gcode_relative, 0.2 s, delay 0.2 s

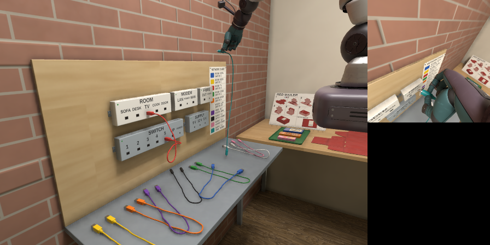R 591 -220 1348, 39 21 -90, 48 -88 0, 1, tips 18 34 106, 19 56 109, 6 45 62, -11 44 55, -22 42 50. Base. Camera 79 723 1278, 61 -76 -24, -79 -62 -4

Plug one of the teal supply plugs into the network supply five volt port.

G91 G1 X-17.6 Y-3.0 Z-43.8 A0.2 B-0.1 C-3.5 S0.5
